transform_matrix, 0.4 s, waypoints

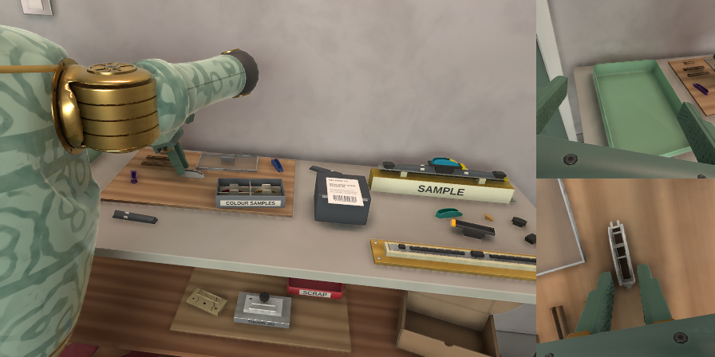R 522 -256 34, -5 -34 -94, -99 16 0, 25. L 387 337 334, 77 -48 -41, -55 -83 -6, 110. Base. Camera -412 -395 522, 87 -9 -49, -8 -100 4
right matrix: -0.150 -0.987 -0.051 0.522 -0.926 0.159 -0.343 -0.256 0.347 -0.004 -0.938 0.034; gripper: 0.025
left matrix: 0.311 -0.551 0.775 0.387 -0.271 -0.832 -0.483 0.337 0.911 -0.060 -0.408 0.334; gripper: 0.110
base: 0.000 0.000 0.000

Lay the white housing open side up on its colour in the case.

right matrix: -0.147 -0.987 -0.059 0.522 -0.926 0.158 -0.342 -0.255 0.347 0.004 -0.938 0.031; gripper: 0.013
left matrix: 0.310 -0.551 0.775 0.387 -0.271 -0.832 -0.483 0.337 0.911 -0.060 -0.408 0.334
